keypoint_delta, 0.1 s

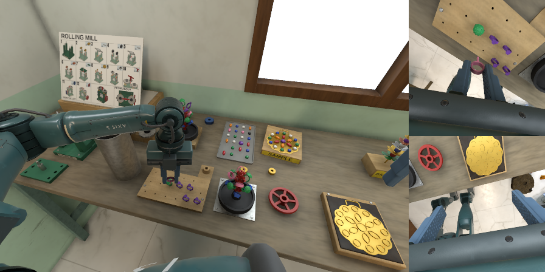R 382 260 169, 0 100 0, 96 0 -27, 110. L -97 433 308, -10 99 -12, 99 11 10, 22. Base. Head 16 41. Camera 546, 0 66 75, 100 0 0

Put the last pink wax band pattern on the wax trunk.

R500500500 L541485488491502518502501507
